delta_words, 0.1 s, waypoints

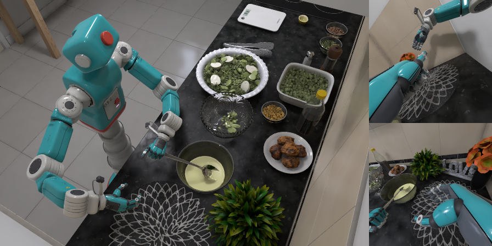R -190 836 350, 41 50 76, 79 23 -58, 41, tips 10 6 82, 14 56 82, 3 56 82, -8 56 81, -18 58 72. L -169 939 504, -51 73 -46, 4 56 83, 0, tips 36 -66 51, 15 -31 37, 3 -30 35, -8 -28 32, -20 -28 31. Camera 1936, -4 82 58, 100 4 0

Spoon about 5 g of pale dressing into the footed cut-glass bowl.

R up 1 tipaway 0 open 1t500500500i500499500r500500500 L up 1 away 1 tipright 1t500500500i501498499m500497499r500497499l500498499
